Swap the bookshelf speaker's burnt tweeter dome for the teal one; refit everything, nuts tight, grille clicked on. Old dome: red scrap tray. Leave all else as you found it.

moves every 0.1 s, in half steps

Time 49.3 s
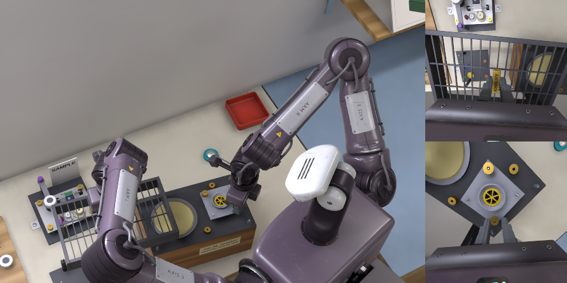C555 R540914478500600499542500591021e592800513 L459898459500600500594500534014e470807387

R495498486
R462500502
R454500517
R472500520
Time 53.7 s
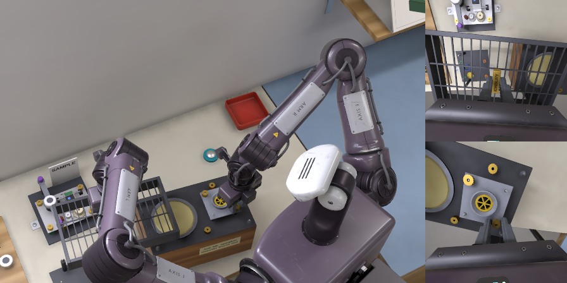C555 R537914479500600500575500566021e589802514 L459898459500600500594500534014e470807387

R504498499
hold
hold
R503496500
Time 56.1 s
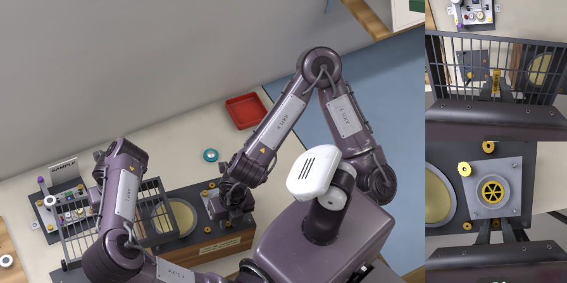C555 R532921469500600500594500535025e576807511 L459898459500600500594500534014e470807387

hold
hold
hold
R503488500
R503474500
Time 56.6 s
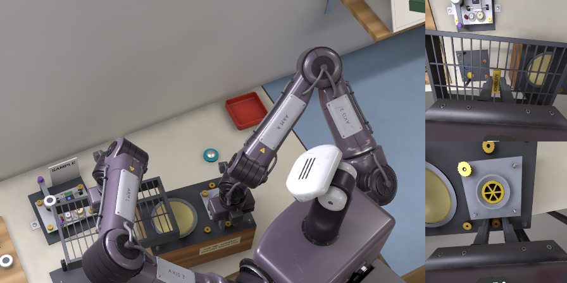C555 R531920469500600500594500535025e577807511 L459898459500600500594500534014e470807387

R504456499
R504444502e534474496
R494452514500502500500e529478496
R481468527500502500496e516490499
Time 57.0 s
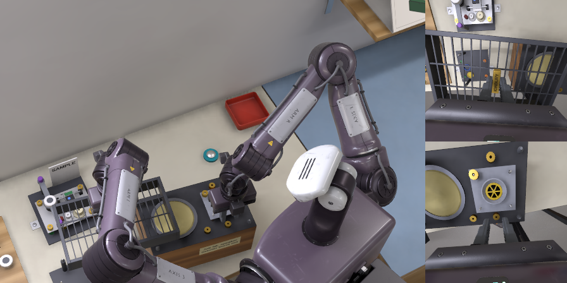C555 R531910470500600500594500534025e583802510 L459897459500600500594500534014e470807387

R463484546500504500500e501500501
R451496560e491506502
R451500562500504500500e486510502
R459500556500504500500e484510501
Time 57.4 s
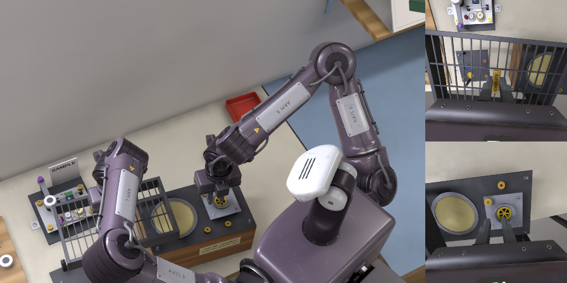C555 R522908480500600500595500532021e582803510 L459898459500600500594500534014e470807387

R472498541e487506498
R486498523
R495498510
R501500501501502501500
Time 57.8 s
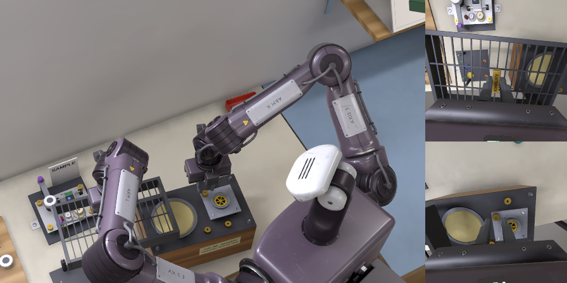C555 R516908488501600500595500531021e581803510 L459897459500600500594500534014e470807386

hold
hold
R503510500
R503522500
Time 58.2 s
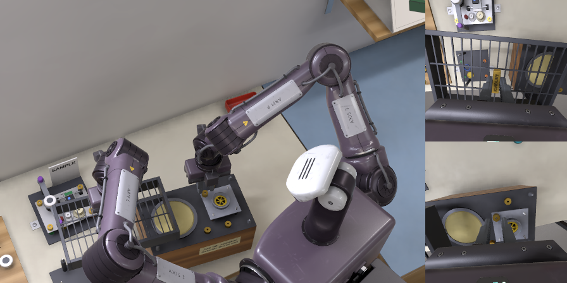C555 R516909488500600500595500530021e580804510 L459898459500600500594500534014e470807386

R503528500
R503526500
R504514499
R504502499
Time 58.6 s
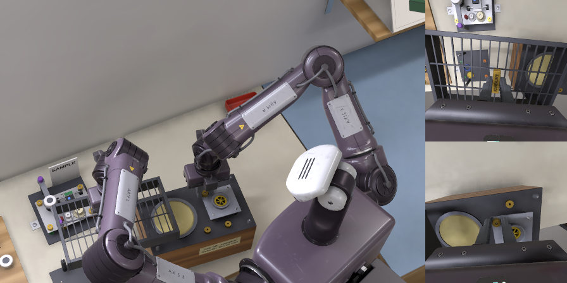C555 R516914488500600500595500530021e578806511 L459898459500600500594500534014e470807386

hold
R504498499500500500479
hold
hold
